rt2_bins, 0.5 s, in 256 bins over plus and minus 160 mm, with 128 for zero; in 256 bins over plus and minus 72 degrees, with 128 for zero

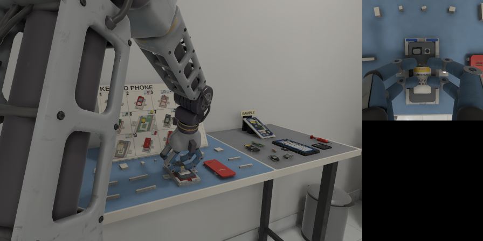R 858 81 25, 26 26 -93, 73 -68 1, 16, tips 18 -16 131, 18 16 131, -18 14 130, -18 -15 130. Base. Camera 279 -164 323, 90 37 -23, 38 -92 0

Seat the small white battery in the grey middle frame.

0 128 128 142 129 129 126 223 128 128 128 128 128 128 128 129 127 128 130 125 128 128 128
